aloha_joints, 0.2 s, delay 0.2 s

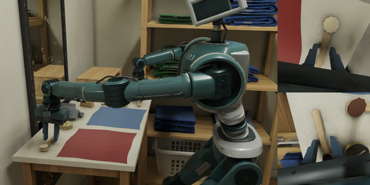R joints 59 83 -72 113 82 -80 -71, 366 -406 22, 0 -1 -100, 98 19 0, 32. L joints 83 11 -91 40 -95 78 -61, 647 135 26, 10 -1 -99, 99 -1 10, 30. Torso joints 332. Base. Camera 191 1116 542, 11 -95 -30, -99 -12 2
[1.450, 0.186, -1.594, 0.695, -1.652, 1.353, -1.065, 0.28, 1.032, 1.454, -1.249, 1.976, 1.424, -1.402, -1.234, 0.29, 0.332, 0.000, 0.000, 0.000]

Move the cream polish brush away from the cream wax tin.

[1.441, 0.183, -1.596, 0.688, -1.654, 1.344, -1.068, 0.28, 1.032, 1.454, -1.249, 1.976, 1.425, -1.403, -1.234, 0.29, 0.332, 0.000, 0.000, 0.000]
